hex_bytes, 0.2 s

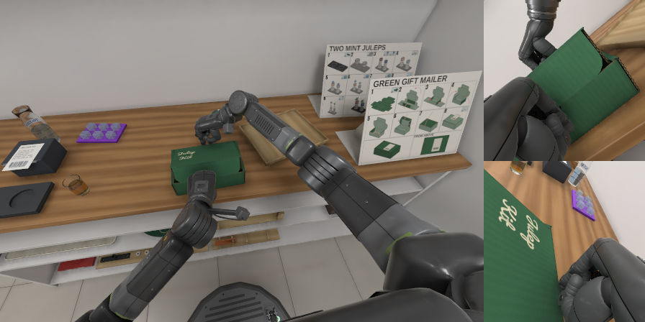R -130 517 512, -18 98 -3, -96 -17 21, 0, tips 21 44 80, 17 50 125, 6 43 74, -10 40 66, -22 39 60. L -92 535 338, -3 91 42, 6 42 -91, 0, tips 21 -44 80, 17 -48 125, 6 -43 74, -10 -40 66, -22 -39 60. Base. Head -12 48. Camera 1385, 1 77 64, 100 -1 0

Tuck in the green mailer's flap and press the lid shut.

800800800800800800FFF8008008008008008008008008008008008008008008008057CD7B67FE7F67F5FFF800800800800800800800800800800800800800800800800800800800800
